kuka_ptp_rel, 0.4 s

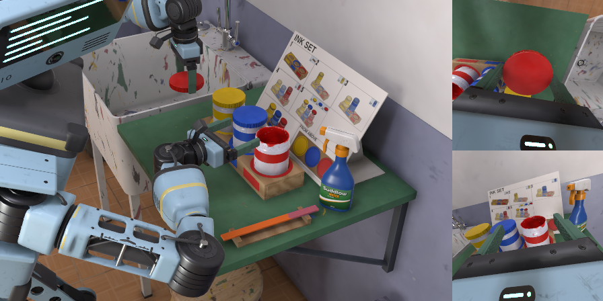R joints 93 20 -88 117 -20 -71 -94, 545 58 1041, 91 42 -1, 42 -91 -1, 101. L joints 127 58 -83 110 102 -105 62, 453 300 1069, -1 1 -100, -14 99 1, 92. Torso joints 421. Base. Camera 247 -1121 1854, 18 79 -58, 98 -22 0

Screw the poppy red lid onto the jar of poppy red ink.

R: PTP_REL {A1 -3.65, A2 -2.96, A3 -1.52, A4 -5.20, A5 -5.28, A6 -1.39, A7 2.30}
L: PTP_REL {A1 -0.25, A2 -18.28, A3 -1.92, A4 -17.61, A5 -2.46, A6 1.73, A7 37.71}
L: GRIP(82.9)
